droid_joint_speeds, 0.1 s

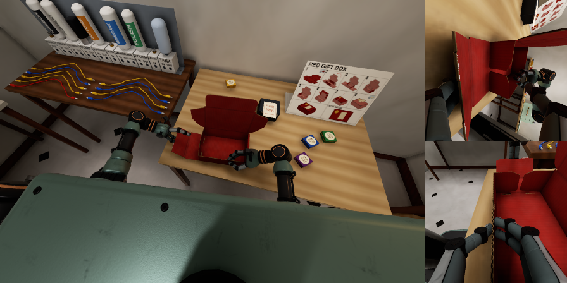R joints -9 1 101 54 -90 2, 368 -54 64, 1 80 -60, 100 -1 0, 0, tips 0 -11 144, 12 4 146, -12 4 145. L joints 10 22 73 81 -94 81, 457 201 83, -3 -86 -50, -2 -50 87, 101, tips 0 59 145, 12 -59 147, -12 -59 146. Torso joints 756. Base. Camera 116 8 738, 46 5 -89, 12 -99 0

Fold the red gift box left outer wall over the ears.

[0.01, 0.00, -0.01, 0.00, 0.00, 0.00, 1.00, 0.000, 0.000, 0.000, 0.000, 0.000, 0.000, 0.000, 0.000, 0.000, -0.01, 0.01, 0.39, 0.13, -0.09, 0.45, 0.20, 0.000, 0.000, 0.000, 0.000, 0.000, 0.000, 0.000, 0.000, 0.000, 0.000, 0.000, 0.000, 0.00]
